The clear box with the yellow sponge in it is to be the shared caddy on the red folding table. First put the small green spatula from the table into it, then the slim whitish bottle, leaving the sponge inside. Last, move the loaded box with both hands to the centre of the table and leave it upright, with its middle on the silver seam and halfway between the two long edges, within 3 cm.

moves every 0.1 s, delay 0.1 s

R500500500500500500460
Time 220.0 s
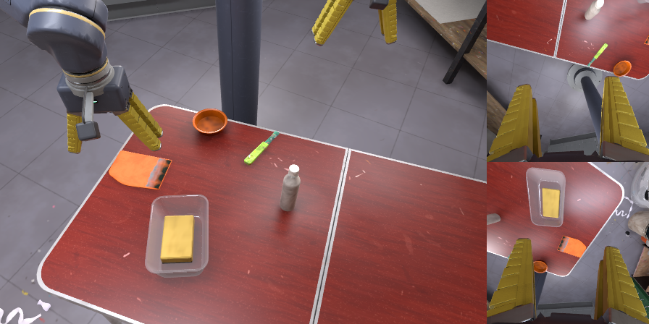C551 R447624360500600500400500496110e391567425 L558604412500600500400500495110e639553442

R504502503500497500460
R510506508500492499460
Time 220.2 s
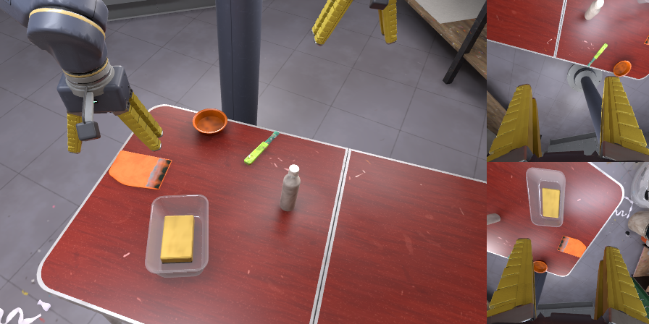C551 R447624360500600500400500496110e391567425 L558604412500600500400500495110e639553442

R518510514499486498460
R524514519499480498460
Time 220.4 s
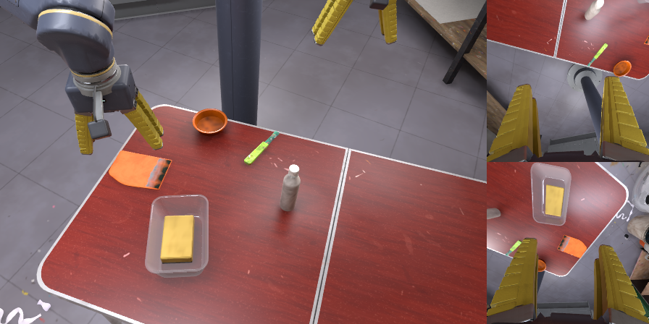C551 R450625362501600500401501488091e391568425 L558604412500600500400500495110e639553442

R530517524499476498460
R534519526499473497470
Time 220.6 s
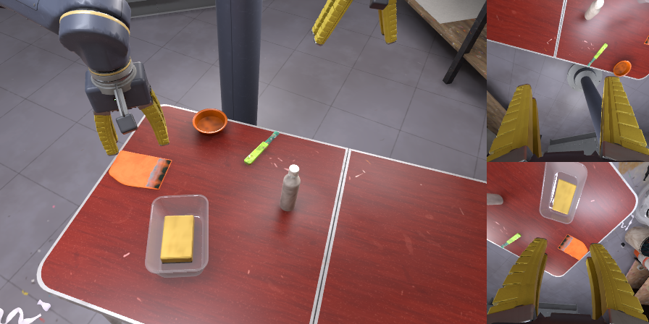C551 R456629366503600499404502472065e391572425 L558604412500600500400500495110e639553442

R535520528500472497500
R535520528500472497500
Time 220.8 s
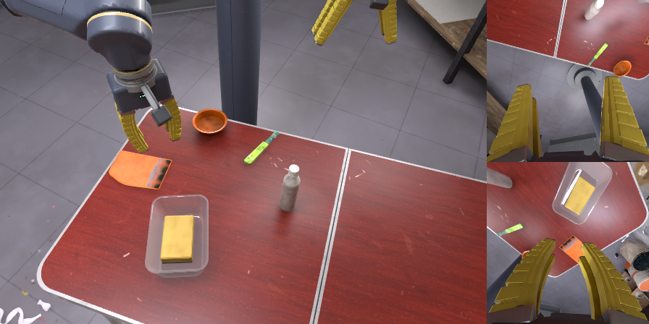C551 R463633372505600499412504452042e392576426 L558604412500600500400500495110e639553442

R535520527499472497500e513527503
R535520527499472496500e515529504
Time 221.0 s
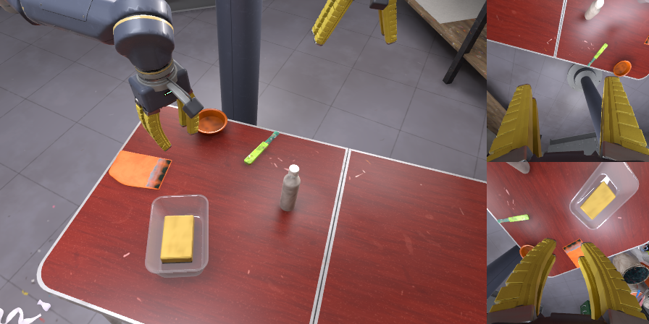C551 R471637378507600500424505435042e395581426 L558604412500600500400500495110e639553442

R535520528500472496500e516527503
R534520527499472497500e518525503
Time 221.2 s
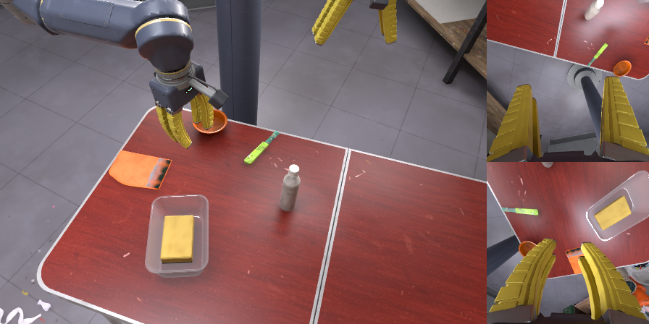C551 R479642384510600501440507420042e398587427 L558604412500600500400500495110e639553442

R532520526499472497500
R530520524499472497500
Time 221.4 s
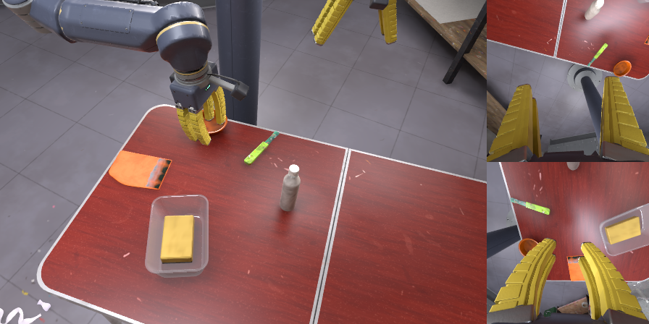C551 R486646390511599503459507409042e402593427 L558604412500600500400500495110e639553442

R529520523499472497500
R528520522499472497500
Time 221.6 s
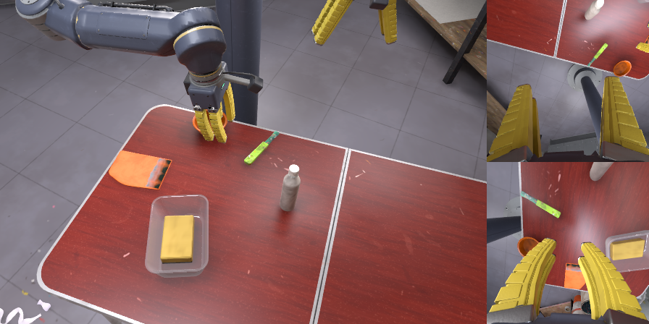C551 R492650395513599504479507402042e406598428 L558604412500600500400500495110e639553442

R525520520499472497500e519524507
R523520518499472497500e519524509
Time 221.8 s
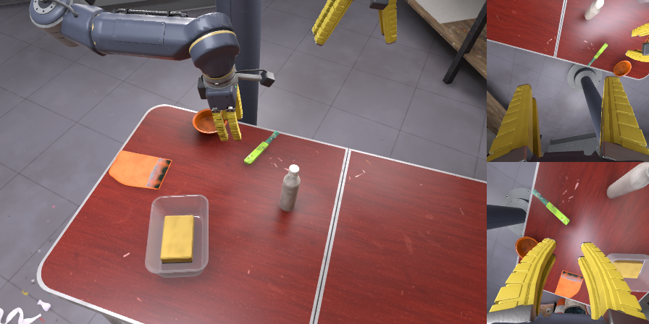C551 R499655400514599507501507400042e410602429 L558604412500600500400500495110e639553442

R521520518499472497500
R519520516499472497500
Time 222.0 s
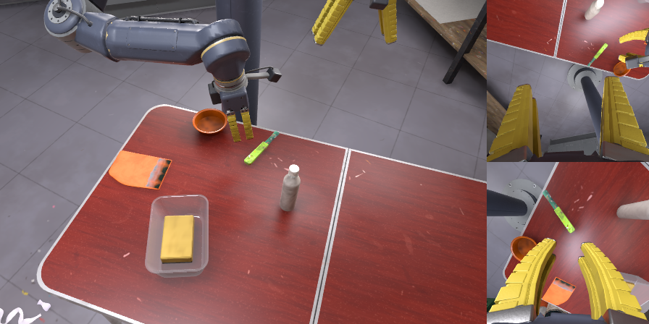C551 R503659404514599509522506403042e415607431 L558604412500600500400500495110e639553442

R518520515499472497500
R517519514499472497500
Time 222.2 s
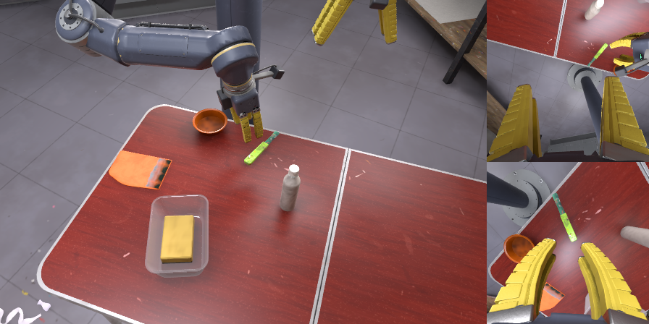C551 R507663407514598511542504410042e419611433 L558604412500600500400500495110e639553442

R515518512499473497500e517517509
R514517511499476497500
